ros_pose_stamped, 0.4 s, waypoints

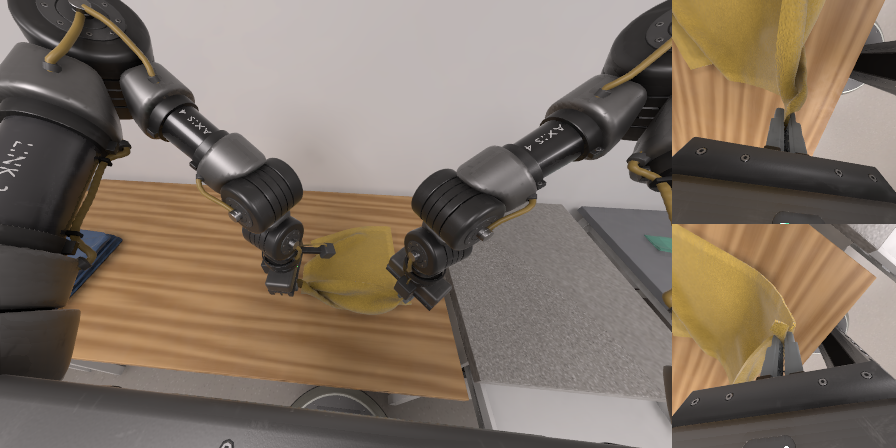R 361 -130 342, 6 0 -100, -73 -69 -4, 4. L 366 127 342, 7 0 -100, -100 2 -7, 3. Base. Head 5 48. Camera 129 7 828, 67 6 -74, 9 -100 0
right_pose: {position: {x: 0.3611, y: -0.1300, z: 0.3420}, orientation: {x: -0.917, y: 0.397, z: -0.030, w: 0.010}}
right_gripper: {position: 0.0044}
left_pose: {position: {x: 0.3660, y: 0.1270, z: 0.3425}, orientation: {x: -0.701, y: 0.713, z: -0.024, w: 0.023}}
left_gripper: {position: 0.0029}
base: {forward: 0.0000, left: 0.0000, turn_left: 0.000}
head: {pan: 0.088, tilt: 0.838}

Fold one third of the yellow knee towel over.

right_pose: {position: {x: 0.3423, y: -0.1305, z: 0.3252}, orientation: {x: -0.918, y: 0.396, z: -0.001, w: 0.000}}
right_gripper: {position: 0.0019}
left_pose: {position: {x: 0.3474, y: 0.1269, z: 0.3253}, orientation: {x: -0.701, y: 0.713, z: 0.001, w: 0.003}}
left_gripper: {position: 0.0000}
head: {pan: 0.091, tilt: 0.837}
